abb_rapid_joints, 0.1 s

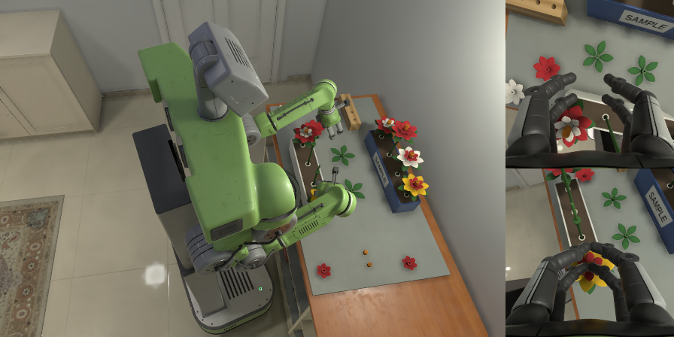R joints -2 -65 88 86 64 -104 69, 405 -53 222, 31 54 -78, 87 -50 0, 0, tips 18 -5 146, 18 7 146, -18 4 145, -18 -8 147. L joints -2 -22 85 49 37 -112 126, 566 184 215, 34 -1 -94, -4 -100 0, 40, tips 18 28 147, 18 -28 147, -18 -28 147, -18 28 147. Torso joints 824. Base. Camera -101 -500 1314, 22 48 -85, 92 -39 2
T_ROB_R: MoveAbsJ [-2.1,-65.5,87.8,85.7,64.5,-103.6,68.6], vmax, fine, tool0;
T_ROB_R: g_MoveTo 0.0;
T_ROB_R: Set_thumb [18.4,-5.3,146.0];
T_ROB_R: Set_index [18.4,7.4,146.4];
T_ROB_R: Set_middle [-18.4,4.1,145.3];
T_ROB_R: Set_ring [-18.4,-8.3,146.7];
T_ROB_L: MoveAbsJ [-1.7,-22.2,85.2,49.0,36.7,-112.3,126.2], vmax, fine, tool0;
T_ROB_L: g_MoveTo 39.5;
T_ROB_L: Set_thumb [18.3,27.7,146.7];
T_ROB_L: Set_index [18.4,-27.8,147.1];
T_ROB_L: Set_middle [-18.4,-28.1,146.8];
T_ROB_L: Set_ring [-18.4,28.1,146.5];
Set_torso [823.6];
Set_base [0.0,0.0,0.0];

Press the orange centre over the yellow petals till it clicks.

T_ROB_R: MoveAbsJ [-2.1,-65.8,88.4,85.8,64.8,-104.2,69.2], vmax, fine, tool0;
T_ROB_R: Set_thumb [18.4,-1.8,144.9];
T_ROB_R: Set_index [18.4,2.9,144.7];
T_ROB_R: Set_middle [-18.4,0.1,144.2];
T_ROB_R: Set_ring [-18.4,-1.6,144.8];
T_ROB_L: MoveAbsJ [-1.7,-22.2,85.3,49.1,36.7,-112.4,126.2], vmax, fine, tool0;
T_ROB_L: g_MoveTo 39.3;
T_ROB_L: Set_thumb [18.3,27.8,146.7];
T_ROB_L: Set_index [18.4,-27.9,147.1];
T_ROB_L: Set_middle [-18.4,-27.6,146.8];
T_ROB_L: Set_ring [-18.4,28.2,146.4];
Set_base [0.1,0.1,0.0];
